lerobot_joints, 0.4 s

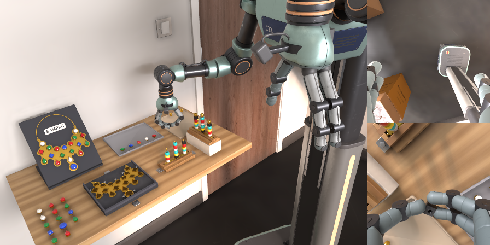R joints -2 22 97 22 -94 17, 406 -355 88, 0 0 -100, 97 -25 0, 5, tips 0 -13 129, 12 6 130, -12 12 131. L joints 16 99 128 -73 97 -52, 349 384 496, 0 0 -100, 0 -100 0, 126, tips 0 75 145, 12 -74 147, -12 -74 147. Torso joints 896. Base. Camera 630 745 739, -22 -84 -49, -95 29 -8
{"right_j1.pos": -2.3, "right_j2.pos": 22.1, "right_j3.pos": 96.9, "right_j4.pos": 21.9, "right_j5.pos": -94.1, "right_j6.pos": 16.9, "right_grip.pos": 4, "right_thumb_x.pos": 0.0, "right_thumb_y.pos": -12.6, "right_thumb_z.pos": 129.3, "right_index_x.pos": 11.5, "right_index_y.pos": 6.4, "right_index_z.pos": 129.7, "right_middle_x.pos": -11.5, "right_middle_y.pos": 12.3, "right_middle_z.pos": 131.1, "left_j1.pos": 16.1, "left_j2.pos": 99.3, "left_j3.pos": 128.5, "left_j4.pos": -72.8, "left_j5.pos": 97.0, "left_j6.pos": -51.8, "left_grip.pos": 100, "left_thumb_x.pos": 0.0, "left_thumb_y.pos": 75.1, "left_thumb_z.pos": 145.4, "left_index_x.pos": 11.5, "left_index_y.pos": -74.1, "left_index_z.pos": 146.5, "left_middle_x.pos": -11.5, "left_middle_y.pos": -74.1, "left_middle_z.pos": 146.5, "t1.pos": 896.2, "forward.pos": 0.0, "left.pos": 0.0, "turn_left.pos": 0.0}

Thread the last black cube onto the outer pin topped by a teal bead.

{"right_j1.pos": 4.5, "right_j2.pos": 4.1, "right_j3.pos": 95.6, "right_j4.pos": 3.9, "right_j5.pos": -100.2, "right_j6.pos": 32.7, "right_grip.pos": 0, "right_thumb_x.pos": 0.0, "right_thumb_y.pos": -10.8, "right_thumb_z.pos": 128.5, "right_index_x.pos": 11.5, "right_index_y.pos": 6.6, "right_index_z.pos": 129.7, "right_middle_x.pos": -11.5, "right_middle_y.pos": 8.8, "right_middle_z.pos": 129.9, "left_j1.pos": 16.2, "left_j2.pos": 99.3, "left_j3.pos": 128.5, "left_j4.pos": -72.7, "left_j5.pos": 97.0, "left_j6.pos": -51.8, "left_grip.pos": 100, "left_thumb_x.pos": 0.0, "left_thumb_y.pos": 75.1, "left_thumb_z.pos": 145.4, "left_index_x.pos": 11.5, "left_index_y.pos": -74.1, "left_index_z.pos": 146.5, "left_middle_x.pos": -11.5, "left_middle_y.pos": -74.1, "left_middle_z.pos": 146.5, "t1.pos": 896.2, "forward.pos": 0.1, "left.pos": 0.0, "turn_left.pos": 0.0}
